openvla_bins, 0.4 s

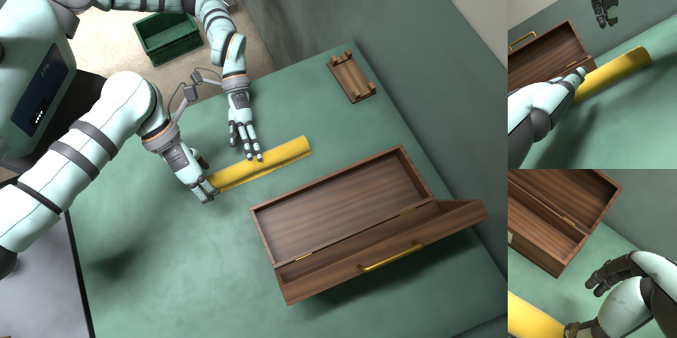R -85 18 656, 33 28 90, 34 85 -39, 44, tips 13 11 105, 18 67 105, 3 68 105. L -34 -60 789, -5 75 66, -42 -61 67, 27, tips 47 -87 62, 22 -120 82, 6 -133 80. Base. Camera 700, -10 -33 -94

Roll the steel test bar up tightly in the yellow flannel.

128 128 128 128 128 128 138 128 128 128 128 128 128 128 128 128 136 149 123 128 128 128 37 128 128 128 128 128 128 127 131 131 128 128 128
